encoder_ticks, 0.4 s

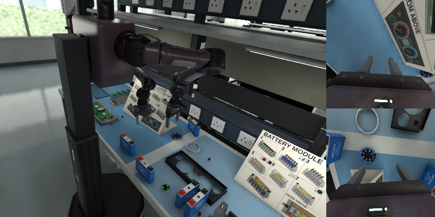R joints 89 41 -126 111 -55 -14 56, 373 -180 142, 0 0 -100, -98 -19 0, 92. L joints 54 15 -103 98 -71 -37 50, 274 2 77, 0 0 -100, 86 -51 0, 47. Torso joints 855. Base. Camera -346 -834 764, 61 63 -48, 75 -65 9
3059,2510,610,3314,1424,1891,2680,92,2664,2222,880,3159,1235,1623,2612,47,855,0,0,2048

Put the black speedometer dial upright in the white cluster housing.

2997,2464,621,3192,1460,1909,2621,92,2664,2222,881,3159,1235,1623,2611,47,855,0,0,2048
